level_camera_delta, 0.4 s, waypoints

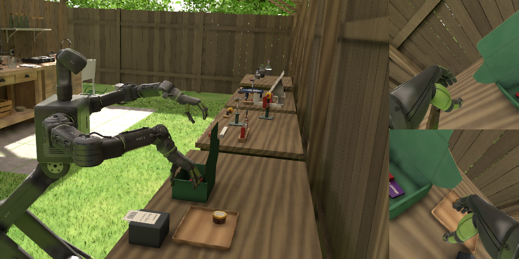R -15 583 1395, -1 100 0, 100 1 -1, 71, tips 15 4 125, 21 90 126, 4 90 125, -13 90 121, -28 92 108. L 39 433 1862, 41 91 -10, -88 42 21, 44, tips 15 -17 124, 21 -76 125, 4 -76 125, -12 -77 122, -27 -79 109. Base. Camera 1514, 1 25 97, 100 -5 0

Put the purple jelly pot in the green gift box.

R640516450501460500501t500500500i500500500m500501500r500500500l500500500 L501501501500500500501t500500500i500500500m500500500r500500500l500500500 B500500500
